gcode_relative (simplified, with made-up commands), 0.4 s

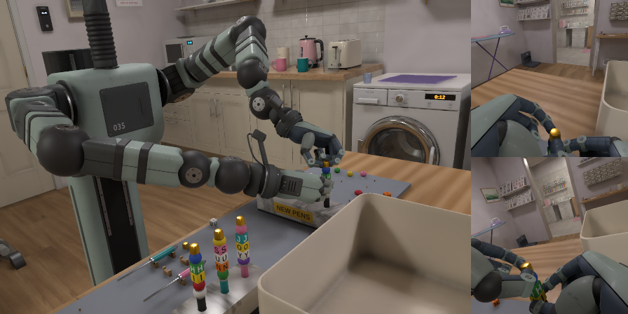R 663 99 108, 4 93 -37, 100 -4 0, 4, tips 13 26 104, 14 47 105, 5 38 52, -8 36 47. L 664 106 139, 53 -47 -71, -66 -75 1, 3, tips 15 -26 90, 17 -46 92, 6 -36 55, -8 -34 50. Base. Camera 1002 -510 410, -66 68 -32, 74 67 -8

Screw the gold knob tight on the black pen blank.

T1 G91 G1 X-0.3 Y1.8 Z-0.1 A0.0 B0.0 C0.0 S0.0
T1 M100 (thumb) 2.9 10.5 -6.5
T1 M100 (index) 2.8 -9.5 -7.4
T2 G91 G1 X-0.4 Y-2.9 Z-0.3 A-0.3 B0.0 C-27.6 S0.0
T2 M100 (thumb) 0.9 -9.3 -6.4
T2 M100 (index) 1.6 7.0 -6.3
T2 M100 (middle) 0.0 -0.5 -1.0
T2 M100 (ring) 0.0 -1.5 -2.0
